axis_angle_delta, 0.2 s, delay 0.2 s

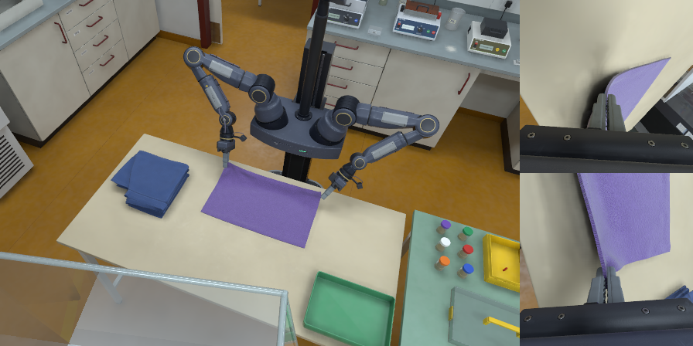R 335 -277 61, 54 16 -82, 84 -5 54, 3. L 341 216 59, 56 -44 -70, 81 11 58, 2. Base. Camera 1384 206 1410, -61 -18 -77, -33 94 5

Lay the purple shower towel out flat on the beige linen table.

right position: -1.7 0.0 -2.5; rotation: 0.62 -0.72 0.30 2.5; gripper: 0.0
left position: -1.7 -0.1 -2.4; rotation: 0.80 -0.52 0.29 3.1; gripper: 0.0
base: 0.0 0.0 0.0
